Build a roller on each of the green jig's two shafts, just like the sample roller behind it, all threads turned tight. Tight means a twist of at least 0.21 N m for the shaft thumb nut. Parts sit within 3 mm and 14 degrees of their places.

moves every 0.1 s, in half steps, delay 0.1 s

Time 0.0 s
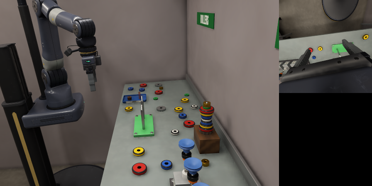C521 R443572468500600501485499599110e388487527

hold
B502503498
B508512493
B516525487
B522536481
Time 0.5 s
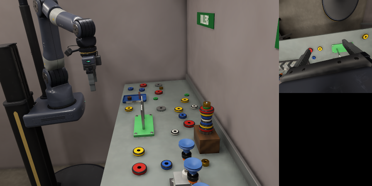C521 R443572469500600501486499599110e389487529

B528544476
B531548473
B533549472
R500500500 B532549472
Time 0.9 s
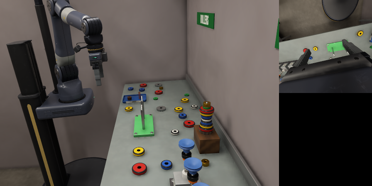C521 R447572484500600501493499600110e397487546

B529545474
B524538479
B518528485
B510516491
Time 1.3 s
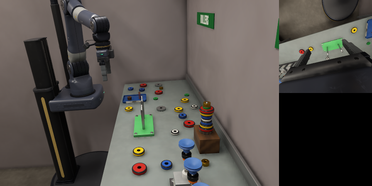C521 R453572500500600500501500600110e408487564

hold
hold
hold
hold
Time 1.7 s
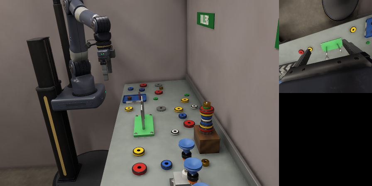C521 R454572501500600501502499600110e410487568

hold
R510502521500506502500
R524506542499512506500
R536508564499516510500
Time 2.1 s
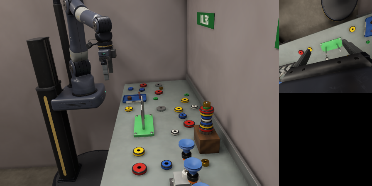C521 R455573504499600501505500600110e410487569

R545510578501520510500
R548512589501524510500
R550512591503526512500
R550512591505524512500
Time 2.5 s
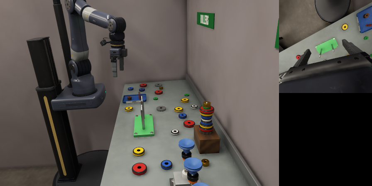C521 R466575521490600501521501598110e412486573

R554514593505524510500
R552512593505524510500
R552512593505526510500
R552512591507526511500
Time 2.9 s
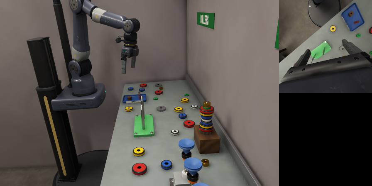C521 R477578541482598507539501592110e418487574

R552512591507524509500
R552512593509524509500
R552510595509524511500
R554510591509524509500
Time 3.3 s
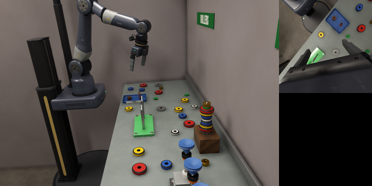C521 R489580562476596515556501583110e427490576

R554512591509526509500
R552512591509526509500
R554510593509524507500
R554510593511524507500
